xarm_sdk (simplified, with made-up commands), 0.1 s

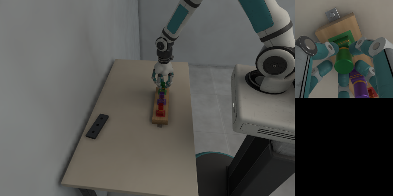R 488 -152 96, 0 0 -100, -38 92 0, 35, tips 0 -26 146, 24 -8 146, 15 21 147, -16 20 146, -25 -8 147. Base. Camera 322 670 771, 22 -69 -68, -96 -29 -2
arm.set_servo_cartesian([488.1, -151.7, 95.7, -179.8, -0.2, -157.4])
arm.set_gripper_position(189)
arm.move_thumb(0.0, -25.7, 146.1)
arm.move_index(24.4, -8.2, 146.4)
arm.move_middle(14.9, 20.7, 146.9)
arm.move_ring(-15.5, 20.5, 146.1)
arm.move_little(-25.0, -8.1, 146.6)
base.move(0.0, 0.0, 0.0)

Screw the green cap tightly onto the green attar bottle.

arm.set_servo_cartesian([488.9, -151.9, 95.5, -179.9, -0.2, -135.6])
arm.set_gripper_position(192)
arm.move_thumb(0.0, -26.1, 146.2)
arm.move_index(24.8, -8.3, 146.5)
arm.move_middle(14.9, 20.8, 146.8)
arm.move_ring(-15.8, 21.0, 146.4)
arm.move_little(-25.1, -8.7, 146.6)
